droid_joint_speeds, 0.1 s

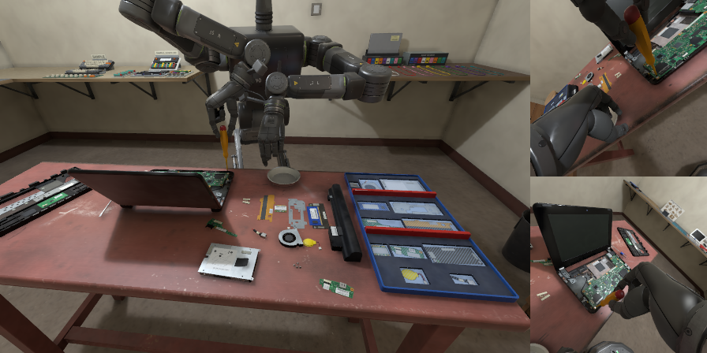R joints 131 25 -120 115 93 -103 165, 454 -187 146, 12 -5 -99, 13 -99 7, 8, tips 16 30 125, 16 60 126, 7 45 63, -10 43 56, -22 41 51. L joints 88 15 -91 113 42 -83 80, 450 -63 42, 0 0 -100, -94 33 0, 9, tips 15 -30 125, 15 -64 126, 6 -43 75, -10 -40 66, -21 -39 60. Torso joints 174. Base. Camera 1098 -164 399, -83 12 -54, 16 99 -2

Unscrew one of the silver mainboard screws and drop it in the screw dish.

[-0.03, -0.02, -0.01, 0.02, -0.02, 0.01, 0.05, 1.00, 0.000, 0.000, 0.000, 0.000, 0.000, 0.000, 0.000, 0.000, 0.000, 0.000, 0.000, 0.000, 0.000, 0.000, 0.000, 0.00, 0.00, 0.00, 0.00, 0.00, 0.00, 0.00, 0.90, 0.000, 0.000, 0.000, 0.000, 0.000, 0.000, 0.000, 0.000, 0.000, 0.000, 0.000, 0.000, 0.000, 0.000, 0.000, 0.000, 0.000, 0.000, 0.00]
